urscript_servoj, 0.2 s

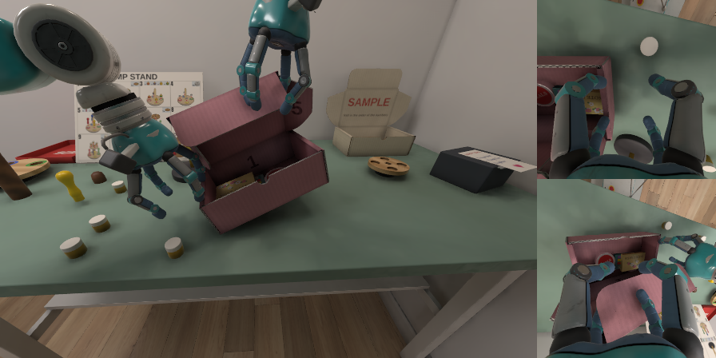R joints 90 30 -67 82 99 -88 11, 466 -18 1068, -5 18 -98, 52 85 13, 46, tips 0 -31 123, 31 0 123, 0 29 122, -34 0 123. L joints 54 46 -54 108 73 -80 35, 437 136 923, 7 -28 -96, -85 48 -21, 80, tips 0 47 123, 43 0 123, 0 -47 123, -46 0 123. Torso joints 485. Base. Head -3 30. Camera 163 -4 1104, 87 -5 -50, -5 -100 0
servoj([1.5741, 0.5296, -1.1670, 1.4286, 1.7256, -1.5326, 0.1906]) # right
rq_move(161) # right
set_thumb([0.000, -0.031, 0.123]) # right
set_index([0.031, 0.000, 0.123]) # right
set_middle([0.000, 0.029, 0.122]) # right
set_ring([-0.034, 0.000, 0.123]) # right
servoj([0.9509, 0.7949, -0.9477, 1.8769, 1.2793, -1.4050, 0.6062]) # left
rq_move(93) # left
set_thumb([0.000, 0.047, 0.123]) # left
set_index([0.043, 0.000, 0.123]) # left
set_middle([0.000, -0.047, 0.123]) # left
set_ring([-0.046, 0.000, 0.123]) # left
set_torso([0.485])
set_base([0.000, 0.000, 0.0000])
set_head([-0.0535, 0.5240])

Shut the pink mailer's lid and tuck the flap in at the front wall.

servoj([1.5721, 0.5191, -1.1810, 1.4156, 1.7101, -1.5279, 0.2012]) # right
rq_move(118) # right
set_thumb([0.000, -0.031, 0.124]) # right
set_index([0.030, 0.000, 0.123]) # right
set_middle([0.000, 0.050, 0.126]) # right
set_ring([-0.012, 0.000, 0.119]) # right
servoj([0.9590, 0.7627, -0.9798, 1.8420, 1.2614, -1.4160, 0.6082]) # left
rq_move(94) # left
set_index([0.051, 0.000, 0.125]) # left
set_middle([0.000, -0.047, 0.124]) # left
set_ring([-0.047, 0.000, 0.123]) # left
set_base([0.000, 0.000, 0.0003])
